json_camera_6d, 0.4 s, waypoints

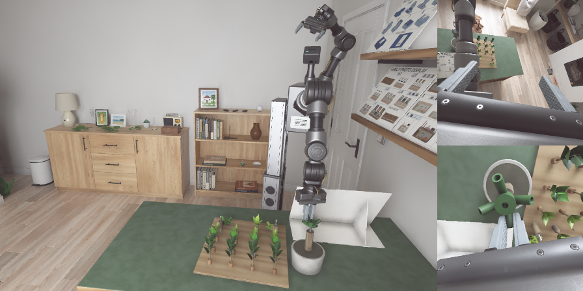R 372 298 1131, -1 96 29, -99 3 -15, 12. L 469 -589 1446, -61 72 -34, -79 -49 37, 110. Base. Camera 1627, 1 -96 -29
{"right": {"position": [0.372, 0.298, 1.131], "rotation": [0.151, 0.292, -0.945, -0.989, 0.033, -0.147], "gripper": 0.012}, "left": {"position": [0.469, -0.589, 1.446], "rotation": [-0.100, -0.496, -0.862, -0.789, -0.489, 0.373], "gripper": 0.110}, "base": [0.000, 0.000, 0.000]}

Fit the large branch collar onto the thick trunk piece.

{"right": {"position": [0.372, 0.302, 1.132], "rotation": [0.150, 0.291, -0.945, -0.989, 0.033, -0.147], "gripper": 0.000}, "left": {"position": [0.468, -0.589, 1.446], "rotation": [-0.100, -0.496, -0.862, -0.789, -0.489, 0.373], "gripper": 0.110}, "base": [0.000, 0.000, 0.000]}
